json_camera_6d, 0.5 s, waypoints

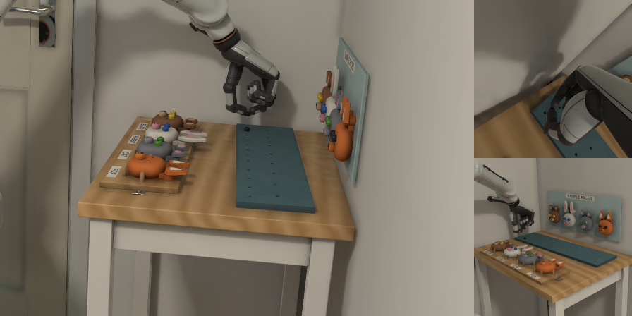R 28 -102 1915, -8 96 28, 91 -4 41, 0, tips 24 51 155, 26 80 157, 9 63 97, -14 58 87, -31 57 78. Base. Camera 460, 8 -96 -28
{"arm": {"position": [0.028, -0.102, 1.915], "rotation": [-0.399, -0.287, 0.871, 0.913, -0.042, 0.405], "gripper": 0.000, "thumb": [0.024, 0.051, 0.155], "index": [0.026, 0.080, 0.157], "middle": [0.009, 0.063, 0.097], "ring": [-0.014, 0.058, 0.087], "little": [-0.031, 0.057, 0.078]}, "base": [0.000, 0.000, 0.000]}

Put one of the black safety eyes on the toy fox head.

{"arm": {"position": [-0.005, -0.115, 1.820], "rotation": [-0.387, -0.286, 0.877, 0.919, -0.040, 0.392], "gripper": 0.000, "thumb": [0.024, 0.054, 0.154], "index": [0.026, 0.078, 0.156], "middle": [0.009, 0.063, 0.097], "ring": [-0.014, 0.058, 0.087], "little": [-0.030, 0.057, 0.078]}, "base": [0.000, 0.000, 0.000]}
